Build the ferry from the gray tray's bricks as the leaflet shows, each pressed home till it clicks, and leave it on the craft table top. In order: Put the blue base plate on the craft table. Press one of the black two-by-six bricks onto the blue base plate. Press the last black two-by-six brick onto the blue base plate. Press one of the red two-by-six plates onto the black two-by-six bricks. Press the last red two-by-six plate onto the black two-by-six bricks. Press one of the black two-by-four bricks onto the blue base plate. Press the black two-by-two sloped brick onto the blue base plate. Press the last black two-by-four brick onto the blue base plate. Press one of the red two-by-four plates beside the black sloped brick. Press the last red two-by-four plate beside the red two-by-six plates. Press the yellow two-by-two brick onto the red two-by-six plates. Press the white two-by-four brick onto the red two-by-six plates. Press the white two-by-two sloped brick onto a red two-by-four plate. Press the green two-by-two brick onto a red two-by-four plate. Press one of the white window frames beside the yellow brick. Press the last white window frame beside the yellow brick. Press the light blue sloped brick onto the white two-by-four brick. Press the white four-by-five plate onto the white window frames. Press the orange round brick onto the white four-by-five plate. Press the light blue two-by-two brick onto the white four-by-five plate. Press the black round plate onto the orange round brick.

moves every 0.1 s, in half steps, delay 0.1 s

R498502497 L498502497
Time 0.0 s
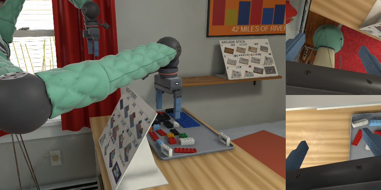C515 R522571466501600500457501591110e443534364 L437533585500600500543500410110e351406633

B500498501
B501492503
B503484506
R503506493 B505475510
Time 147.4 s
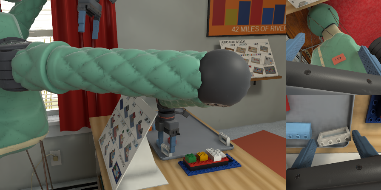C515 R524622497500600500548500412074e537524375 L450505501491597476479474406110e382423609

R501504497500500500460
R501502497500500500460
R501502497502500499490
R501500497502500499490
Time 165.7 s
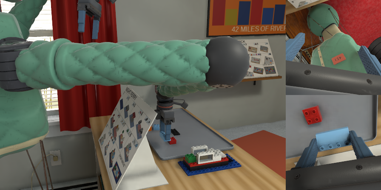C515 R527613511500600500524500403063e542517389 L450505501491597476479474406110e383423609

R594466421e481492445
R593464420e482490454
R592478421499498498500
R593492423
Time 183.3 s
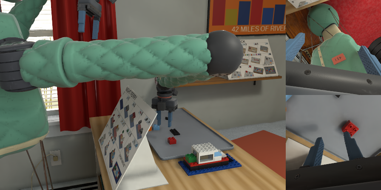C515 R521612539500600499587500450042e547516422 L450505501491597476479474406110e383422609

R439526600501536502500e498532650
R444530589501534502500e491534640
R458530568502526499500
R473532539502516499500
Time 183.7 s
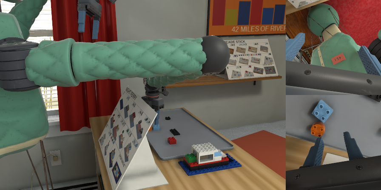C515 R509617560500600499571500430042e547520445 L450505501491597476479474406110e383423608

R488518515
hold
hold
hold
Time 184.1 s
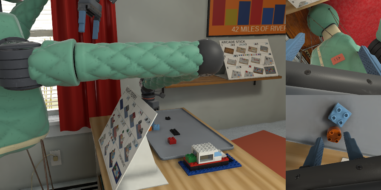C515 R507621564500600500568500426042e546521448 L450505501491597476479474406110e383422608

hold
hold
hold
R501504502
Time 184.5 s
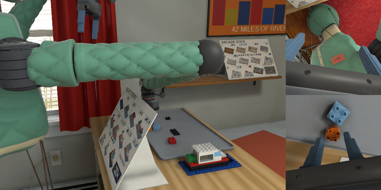C515 R507620563500600500568500426042e546522448 L450505501491597476479474406110e383423608

hold
hold
hold
R500514493
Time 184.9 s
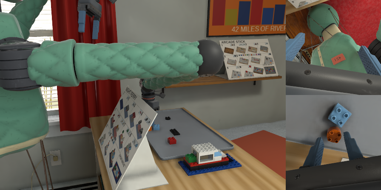C515 R507621564500600500568500426042e546522448 L450505502491597475479474406110e383423608

R500528493
R499530496
R499524498
R499516498
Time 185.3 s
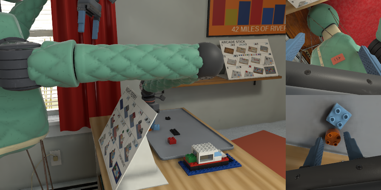C515 R507625563500600500568500426042e546525449 L450505501491597476479474406110e383423608

R500510500500502500460
hold
R501502497
hold
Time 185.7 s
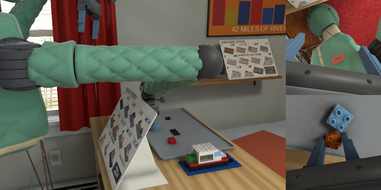C515 R507627564500600500567500426031e546526449 L450505501491597476479474406110e383423608

hold
R499492496
R499482496
R498468497
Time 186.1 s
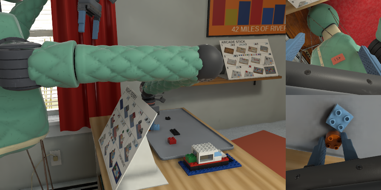C515 R507626563500600500567500426031e546525448 L450505501491597476479474406110e383423608

R501460494
R508458480
R520462458e502480484
R537468428500498500500
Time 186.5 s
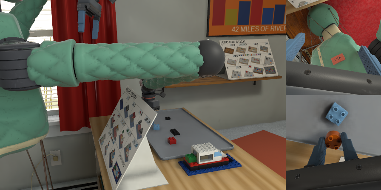C515 R508618561500600500567500426031e547519442 L450505501491597476479474406110e383423608

R549470403
R555476390
R554478388500498500500e498494413
R553480391e493492421
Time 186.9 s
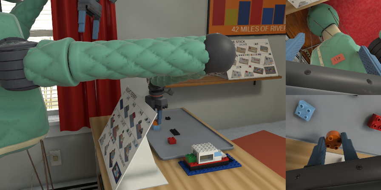C515 R519611541500600501568501427031e547516417 L450505501491597476479474406110e383423608

R554482393e490494426
R554486396497498499500
R555488395
R556490392
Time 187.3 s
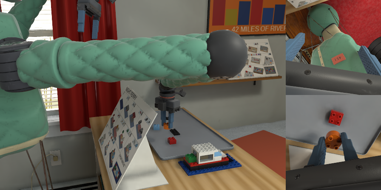C515 R530607519500600500569500428031e542515392 L450505501491597476479474406110e382423609

R555490387500498500500e474502417
R553494391e474500431
R556496389e472506435
R556498392e470510436
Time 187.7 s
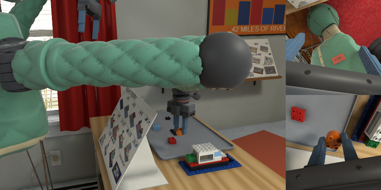C515 R542605496500600501570500429031e533516368 L450505501491597476479474406110e382423609

R554500396500498500500e471506445
R538506420
R526508445
R514510470
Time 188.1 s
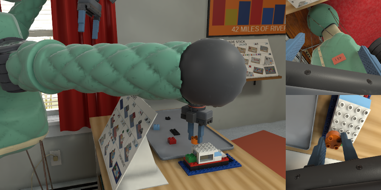C515 R551605478500600501571501429031e526517354 L450505501491597476479474406110e382423609

hold
hold
hold
hold
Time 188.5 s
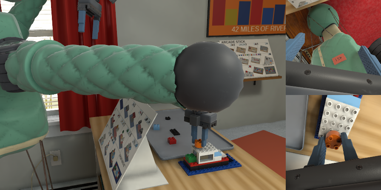C515 R553606475500600500571500429031e524518352 L450505501491597476479474406110e382423609

hold
R499502496
R499502496
hold
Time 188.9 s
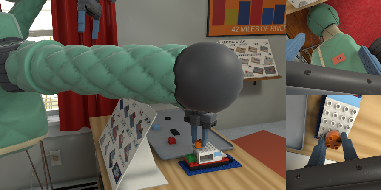C515 R553606474500600500571500429031e524518351 L450505501491597476479474406110e382423609

hold
R501506497
R502512499
R502514499
R501510497
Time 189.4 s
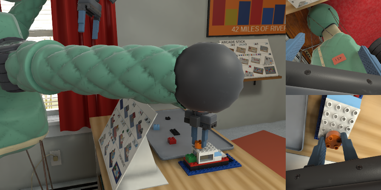C515 R553608475500600500571500429031e524519352 L450505501491597476479474406110e382423609

R499510496
R499512496
R499516496
R499520496
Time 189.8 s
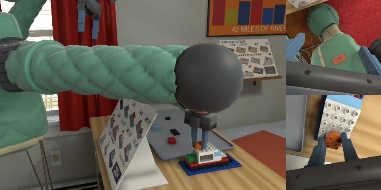C515 R553608475500600500571500429031e524519352 L450505501491597476479474406110e382423609

R499520496
R499516496
R499510496
R499502496
hold
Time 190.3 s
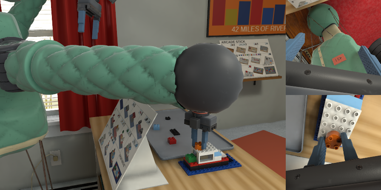C515 R553609475500600500571500429031e524519353 L450505501491597476479474406110e383423609

hold
hold
R499500496500500500510
R499500496500500500509
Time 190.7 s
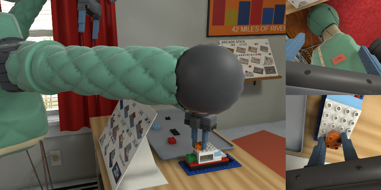C515 R553609475500600500571500429032e524519352 L450505501491597476479474406110e382423609

hold
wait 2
R499496496
R499488496
R499478498
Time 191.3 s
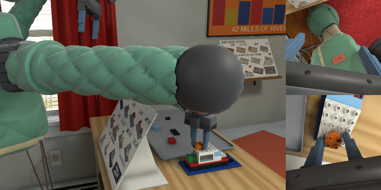C515 R553608474500600500571500429040e524519352 L450505501491597476479474406110e382423609

R498472501500500500503
R494478516500496500500
R484486537500490500500e542482568
R471496569500484500500e558478600
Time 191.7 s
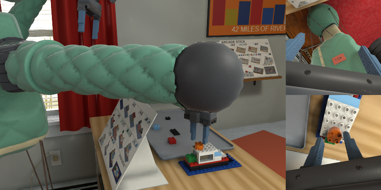C515 R552603477500600500572500431043e526517355 L450505501491597476479474406110e382423609

R463500593500480500500e568480625
R456510605500476500500e569484639
R456516608500474500500
R456516605500476500500
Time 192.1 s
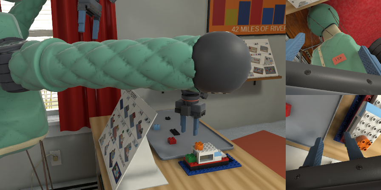C515 R544603498500600500582500443043e537514375 L450505501491597476479474406110e382423609

R455516606501476502500e551500651
R455516603503476501500e542500652
R456518605502476499500e536506653
R459520606502476499500e529512658
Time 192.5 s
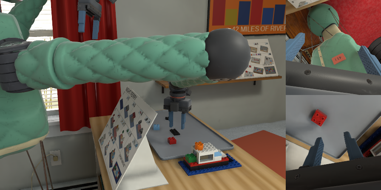C515 R535607521500600500591500458043e544513401 L450505501491597476479474406110e382424609

R458522604500476500500e522516651
R457524607501474502500e515520658
R455528606501474502500e507524653
R456528605502476499500 Le499526532
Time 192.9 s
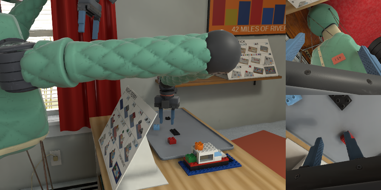C515 R526611545499600499597501476043e547515427 L450505501491597476479474406110e382423609

R457534602502478499500
R467532584502482499500
R478542550502488499500
R492526520502494499500
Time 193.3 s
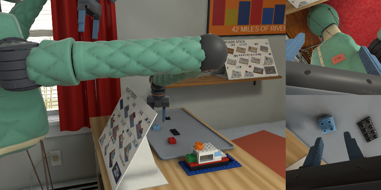C515 R518619565500600499600500490043e546519447 L450505502491597476479474406110e383423608

R497510502
hold
hold
hold
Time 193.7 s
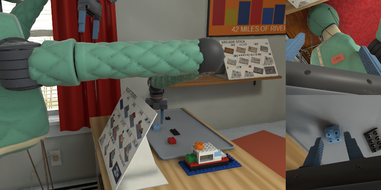C515 R517621566500600500600500492043e546520448 L450505501491597476479474406110e383422607

hold
hold
R501502502
hold
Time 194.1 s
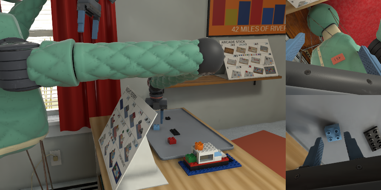C515 R517621566500600500600500492043e546520448 L450505501491597476479474406110e383423608

hold
hold
hold
R500516493
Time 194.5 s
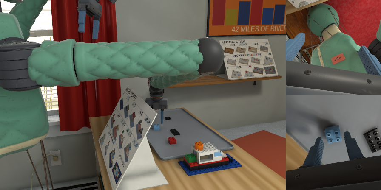C515 R517621567500600500600500492043e546520448 L450505502491597475479474406110e383423608

R499530496
R499532496500498500500
R501522497
R499516498
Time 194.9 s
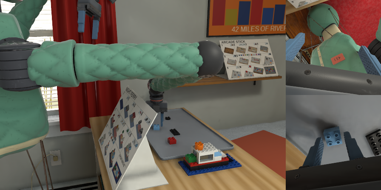C515 R517625566500600500600500493043e546523449 L450505501491597476479474406110e383423608

R500510500500500500460
R499504498500500500460
R499502496500500500460
R499500496502500499468
